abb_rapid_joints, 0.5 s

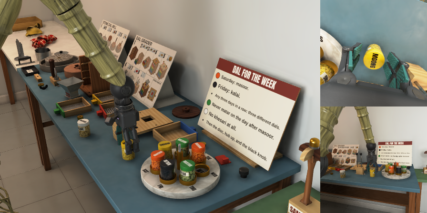R joints 150 6 -6 122 -5 -27 -3, 613 -300 55, 0 0 -100, 1 100 0, 70. Torso joints 522. Base. Camera 176 -1436 757, 41 81 -41, 88 -47 -4
MoveAbsJ [149.7,5.6,-6.0,122.3,-4.6,-27.0,-3.5], vmax, fine, tool0;
g_MoveTo 70.1;
Set_torso [521.9];
Set_base [0.0,0.0,0.0];

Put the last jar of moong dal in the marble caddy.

MoveAbsJ [149.6,5.7,-6.0,122.2,-4.6,-27.0,-3.5], vmax, fine, tool0;
g_MoveTo 41.1;
Set_base [0.1,0.0,0.0];
